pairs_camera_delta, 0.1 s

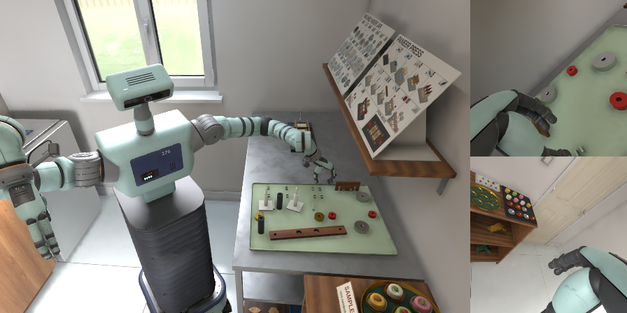R -365 153 575, 4 82 57, 55 46 -70, 81, tips 13 -10 103, 18 89 104, 3 90 105. L 357 98 1182, 2 85 53, -100 1 2, 36, tips 13 -15 104, 20 -63 105, 5 -64 105. Base. Camera 874, -4 -82 -57

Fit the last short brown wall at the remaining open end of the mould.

R: position x=+0 y=+0 z=+0 rotation rx=-0.1 ry=+0.0 rz=+0.0 | L: position x=+11 y=-2 z=+6 rotation rx=+0.3 ry=-7.5 rz=-5.1 grip=-1 thumb thumb_x=+0 thumb_y=+1 thumb_z=+0 index index_x=+0 index_y=+0 index_z=+0 middle middle_x=+0 middle_y=+0 middle_z=+0 | base forward=+0 left=+0 turn_left=+0.0
